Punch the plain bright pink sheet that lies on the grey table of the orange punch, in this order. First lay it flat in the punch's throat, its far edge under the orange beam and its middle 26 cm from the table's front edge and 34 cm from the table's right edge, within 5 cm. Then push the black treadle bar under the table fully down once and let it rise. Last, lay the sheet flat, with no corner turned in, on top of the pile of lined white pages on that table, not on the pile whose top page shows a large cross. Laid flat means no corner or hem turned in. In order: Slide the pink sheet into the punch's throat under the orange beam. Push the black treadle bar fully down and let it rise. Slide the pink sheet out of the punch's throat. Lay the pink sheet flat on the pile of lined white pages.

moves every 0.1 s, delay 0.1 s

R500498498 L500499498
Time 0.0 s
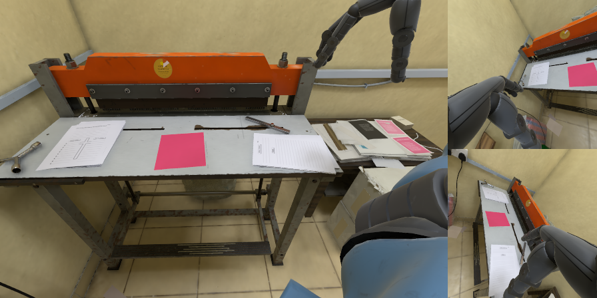C540 R557526335500600500427500568096t517487622i529606624m506607625r482607621e615542315 L450514280500600500573500432096t517513622i529394623m506393625r482393621e416485206

R492503499t500503501i500499501m500499500r500499500
R480510500t500507502i500496501m500498500r500497500e495502507
R469517501t500502501i500499501r500497500e492505512
R461522502t500509502i500495502m500495500r500496500e491502512
R457525502500501500500t500501500i500497500
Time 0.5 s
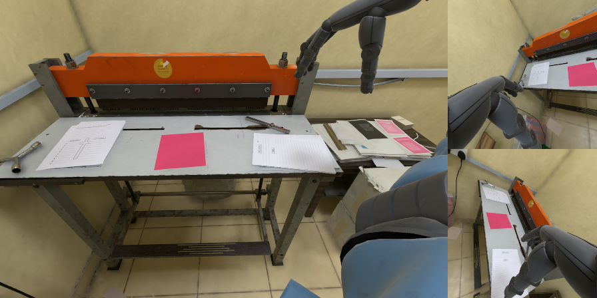C540 R544533336500600500427501568095t517492623i529603625m506604625r482603621e612543319 L450514280500600500573500432096t517513622i529394623m506393625r482393621e416485206

R456525501500502500500t500499500i500499500m500499500r500499500
R456526500500502500500t500497499i500501499m500499500r500498500
R457527500500503500500t500505501i500501500m500498500r500496500
R457527500499503500500t500501500i500503499r500498500
R456527500499504499500t500502500i500501498m500496500r500497500
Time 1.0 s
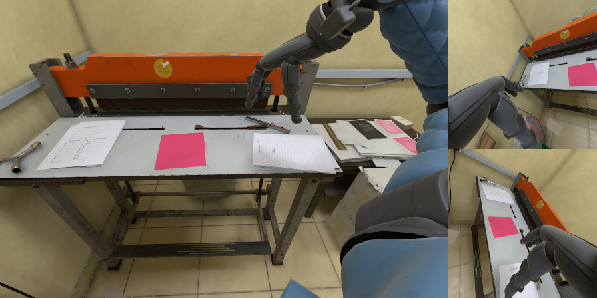C540 R522547337502600499430502571088t517495624i528597626m506601625r483599621e606540326 L450514280500600500573500432096t517513622i529394623m506393625r482393621e416485206

R456527500499504499500m500496500r500497500
R457527499498504499500t500501500i500500499m500496500e467487522 Le499501500
R458528499498505499500i500497499m500497500r500497500e464485521
R456528499499506499500t500502499i500496500m500497500e459484522
R456529498498506499500t500504500i500496500m500497500r500497500e454485519 L500499499
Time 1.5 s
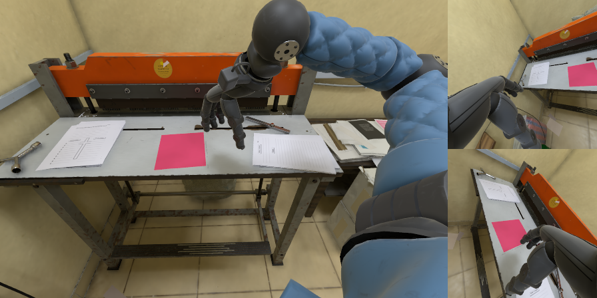C540 R496565337505600495437507577082t517496624i528594625m506595625r483595621e584532340 L450514280500600500573500432096t517513622i529394623m506393625r482393621e416484206

R457529499498507499500t500504500i500498500m500497500e452485516 L500499499
R462526499498506499500t500504500i500497500r500498500e456488512
R469521499498505499500t500511501i499493501m500497500e463490508
R480513499499504499500t500502500i500498500m500499500e474491504
R492504499500502500500t500498500i500502500
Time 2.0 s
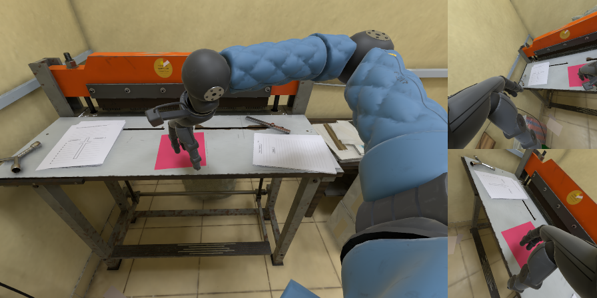C540 R479578336507599490445512582068t517505624i527589625m506591625r483592621e566525345 L450514280500600500573500432096t517513622i529394623m506393625r482393621e417484206

Rm500501500
hold
hold
hold
hold
R500496498
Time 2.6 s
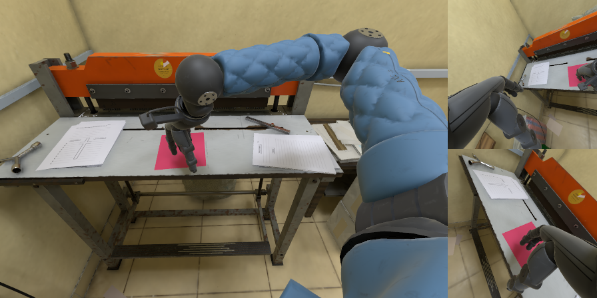C540 R477579336507599490446512583074t517502624i528592625m506592624r483592621e563525346 L450514280500600500573500432096t517513622i529394623m506393625r482393621e417484206

hold
hold
hold
R500503499
R500507500
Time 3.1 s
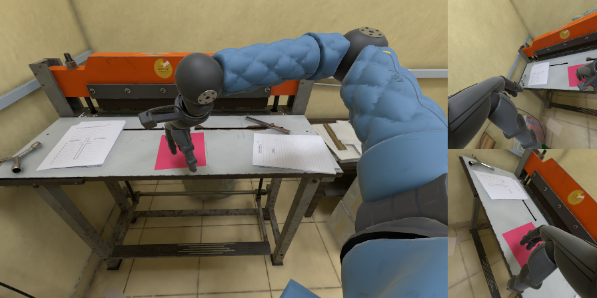C540 R477578336507599490446512583074t517502624i528592625m506592624r483592621e563524346 L450514280500600500573500432096t517513622i529394623m506393625r482393621e417484206

R500512500
R500515500
R500513499
R500509499
R500505499e497498500
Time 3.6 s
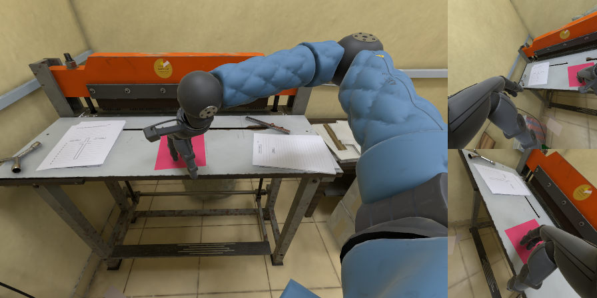C540 R477585337507599490446512583074t517502624i528592625m506592624r483592621e562527346 L450514280500600500573500432096t517513622i529394623m506393625r482393621e417484206

R500503499e499495500
Re497498500
R500499498
hold
hold
R500501499
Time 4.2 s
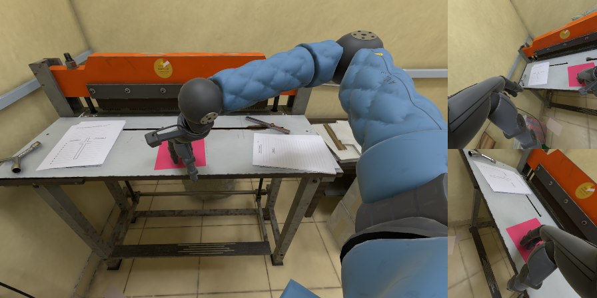C540 R477587337507599490446512583074t517502624i528592625m506592624r483592621e562526346 L450514280500600500573500432096t517513622i529394623m506393625r482393621e417484206

R500503499
hold
hold
R506502506m500501501
R513501514499501499500
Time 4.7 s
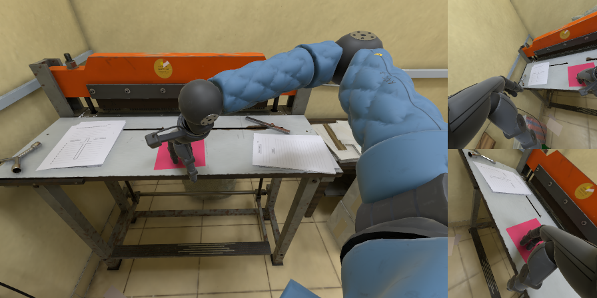C540 R478587338506599491445511583073t517502624i528592625m506591624r483592621e563526346 L450514280500600500573500432096t517513622i529394623m506393625r482393621e417484206

R519501523499503499500
R522501529499503500500m500502501
R524501532499503500500
R524501532499504499500
R522501531499503499500
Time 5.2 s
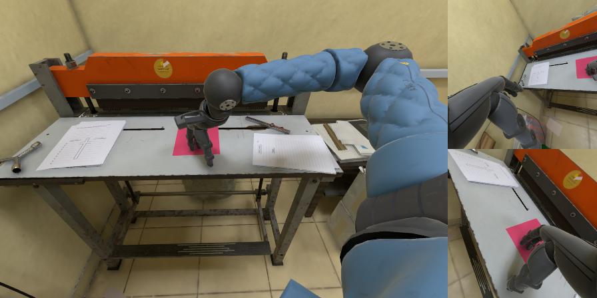C540 R487587352505599490449511586073t517501624i528592625m506591625r483592621e575530344 L450514280500600500573500432096t517513622i529394623m506393625r482393621e416484206

R519501531499503499500m500503501
R515501530m500503501
R510502528m500503500
R506502525
R503502522e496503502
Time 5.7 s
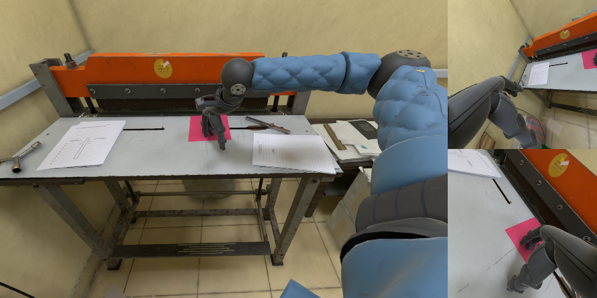C540 R495587368505599490452512587074t517501624i528592625m506592625r483592621e583532341 L450514280500600500573500432096t517513622i529394623m506393625r482393621e416484206

R502501517500501499500
R501500511
R501496505
R501490499499500500500
R501482493m500501500
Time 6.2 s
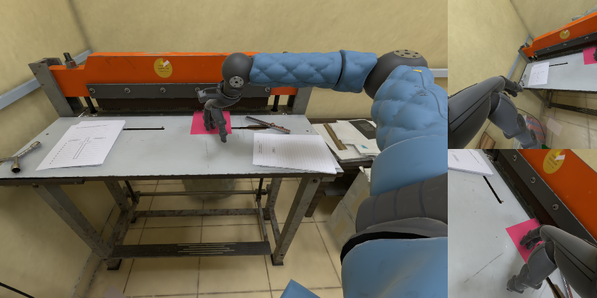C540 R495585375506599489453512587075t517501624i528592625m506594625r483592621e582532341 L450514280500600500573500432096t517513622i529394623m506393625r482393621e417484206

R501478487m500498500
R500482483
R500488483
R500494489
R500497495
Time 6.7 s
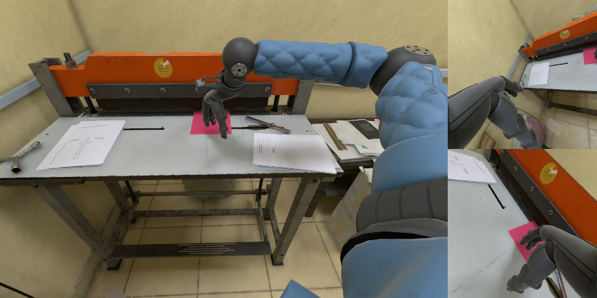C540 R495578368505599489453512587074t517501624i528592625m506592625r483592621e583530341 L450514280500600500573500432096t517513622i529394623m506393625r482393621e417484206

hold
hold
R510496488497498503500
R520493476494495506500
R528490469491493509500
R532490464489492510500
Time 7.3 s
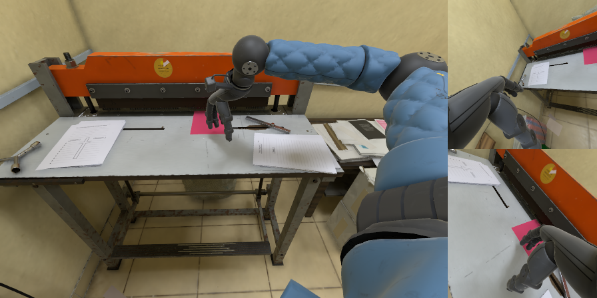C540 R500577363502599485449514585074t517501624i528592625m506592625r483592621e590534338 L450514280500600500573500432096t517513622i529394623m506393625r482393621e417484206

R533490462488491510500
R533491462487490509500t500499500i500501500m500501500r500501500e533529471
R534493462487490509500e530528467
R535495462487491509500t500499500i500501500m500502500
R534496462487491509500i500501500m500501500r500501500
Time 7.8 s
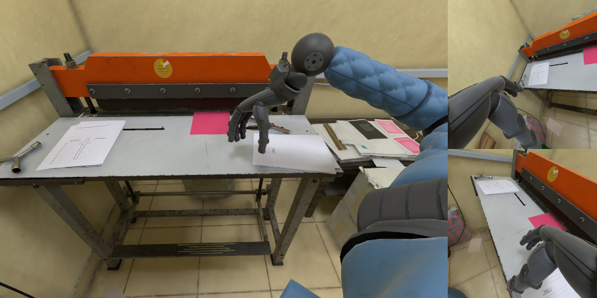C540 R517573342488592462433520571075t517501624i528592625m506593625r483593621e610551321 L450514280500600500573500432096t517513622i529394623m506393625r482393621e416484206

R534498462487491509500t500499500i500501500m500501500r500501500
R535502461486491509500i500501500r500501500
R535505461486492508500t500498500i500502500m500502500r500502500e513527456
R534510462487493508500
R533515463488494508500t500498500i500502500m500502500r500502500
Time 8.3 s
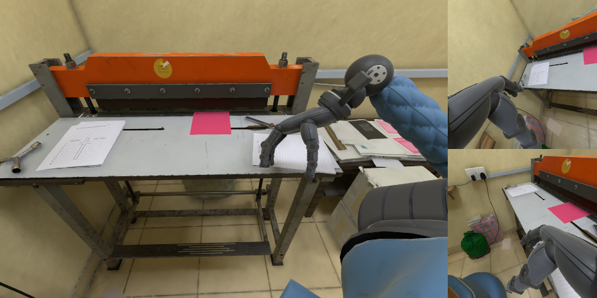C540 R536573321481577439419522554079t517499624i528594625m506594625r483594621e620570298 L450514280500600500573500432096t517513622i529394623m506393625r482393621e416485206

R530521464489496507500
R527528466491499505500t500498500i500502500m500502500r500502500
R522536471493502504500
R516543477496504502500t500498500i500502500m500502500r500502500
R509547483499506499500
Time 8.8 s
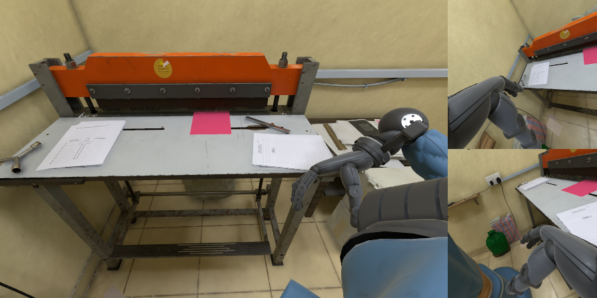C540 R551587302474562426414521547085t517496624i528597625m506597625r483597621e619584266 L450514280500600500573500432096t517513622i529394623m506393625r482393621e416485206

R502549489502508497500t500498500i500501500m500502500r500502500
R496549494504509495500t500499500i500501500
R491548498505510493500t500499500i500502500m500502500r500502500
R488547502506510492500e493500484
R486547505506510491500t500498500i500501500m500502500r500502500e505489493
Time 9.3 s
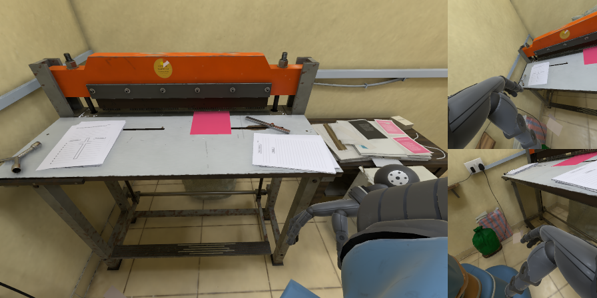C540 R550617297466566433425524562090t516493624i528600625m506600625r483600621e610590243 L450514280500600500573500432096t517513622i529394623m506393625r482393621e416484206

R485547506506509489500e501498497
R483546508505509488500i500501500m500502500r500502500e495509502
R480544511505510487500
R481544512505510487500t501498500i500502500m500502500r500502500
R481544514504509486500e483524514
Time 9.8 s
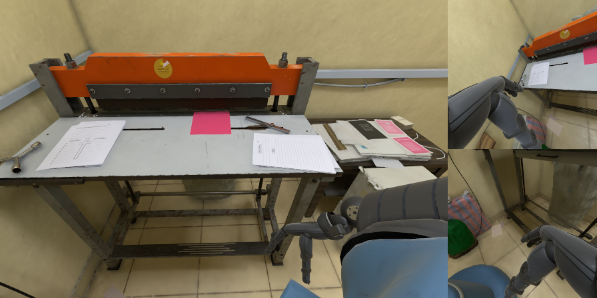C540 R540645303471579445444533576094t516492623i529602625m506602625r482602621e606596244 L450514280500600500573500432096t517513622i529394623m506393625r482393621e416485206

R480543516503509485500i500501500m500502500r500502500e484524523
R481542520503509485500t500499500
R483541522502508485500t500498499i500503499m500502499r500502500
R484540525501508484500
R487539529501509484500t500499500m500502500r500502500
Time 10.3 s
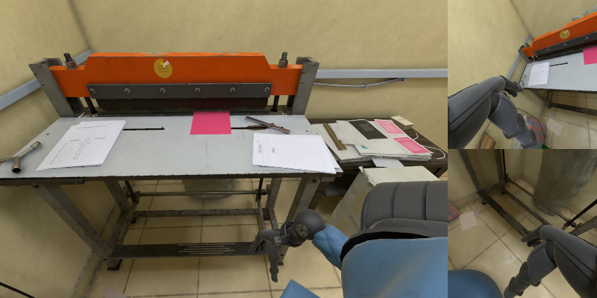C540 R530669313486586451468542585096t517489622i529604624m506605624r482605621e592611257 L450514280500600500573500432096t517513622i529394623m506393625r482393621e416484206

R490537533502509485500t500499500r500501500
R494533535502509487500i500501500
R497526532501507489500m500501500
R500519527501505492500i500501500
R501509515502503495500
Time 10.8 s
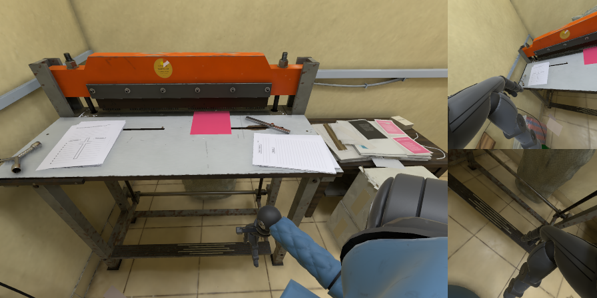C540 R527688331501588453492547588096t517488622i529604624m506607625r482607621e575620272 L450514280500600500573500432096t517513622i529394623m506393625r482393621e417484206

R500501504
hold
hold
R501499499 L500500499
R501505499e496506499 L499505500e491517513
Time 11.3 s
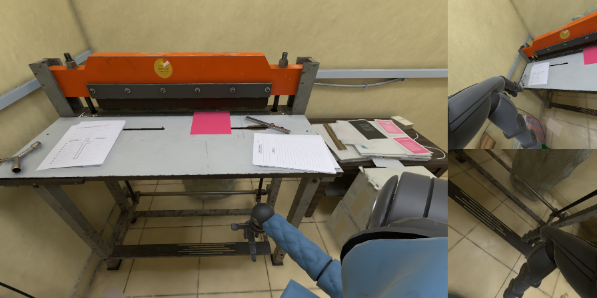C540 R527690334503589455495545589096t517487622i529606624m506607625r482607621e574620273 L450514280500600500573500432096t517513622i529394623m506393625r482393621e417484206

R501513499e494514498 L498514501e484535525
R500521499499500500500e494520499 L497522502499500499500e483544529
R500522499e495521500 L499523500e486543526
R500520499e496520499 L502521497e490535520
R500516500e496519499 L503516496e494523511
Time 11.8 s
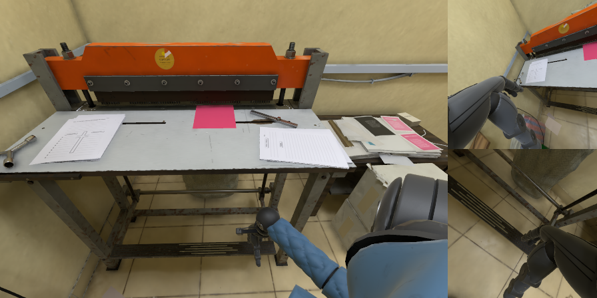C540 R531691330503589454495546589096t517487622i529606624m506607625r482607621e576618268 L453516277501600499573499432096t517513622i529394623m506393625r482393621e414492214

R500509500501500500500e497517499 L503508496501500501500e498513505
R499501501e498509499 L503501496e500505501
hold
hold
hold
